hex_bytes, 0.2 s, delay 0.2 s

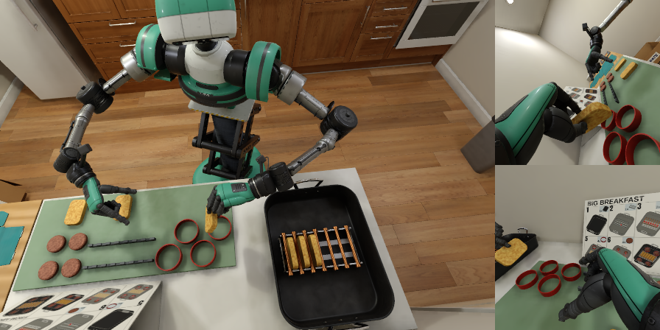R -386 688 264, 73 68 -3, 11 -16 -98, 66, tips 15 -9 124, 15 102 125, 6 44 75, -10 40 66, -22 39 60. L -114 659 236, -53 75 -40, 82 57 -1, 7, tips 15 -30 125, 16 -58 126, 6 -45 64, -11 -42 57, -22 -42 51. Base. Camera 846, -2 86 51, 100 2 0

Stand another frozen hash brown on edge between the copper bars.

5D277074D82E65B83B4D9800800800800800800800800800800800800800800800702A0A71E73D826811FFF800800800800800800800800800800800800800800800800800800
